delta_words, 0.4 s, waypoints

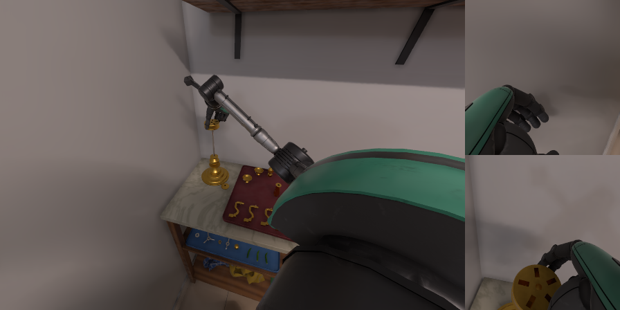R -86 283 649, -29 94 18, 46 -3 89, 60, tips 16 10 125, 24 86 125, 6 85 125, -10 43 56, -22 42 51. L -346 616 -73, -1 100 -5, 68 -4 -73, 39, tips 15 -20 124, 21 -74 125, 4 -74 126, -12 -75 122, -28 -76 109. Base. Head -46 34. Camera 603, 1 57 82, 100 -1 0

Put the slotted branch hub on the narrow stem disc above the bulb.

R down 9 near 1 tipaway 0 close 14t503540490i499480497m500480495r500500500l501499501 L near 1 tipaway 0t500500500i500500500m500500500r500500500l500500500 B500500500
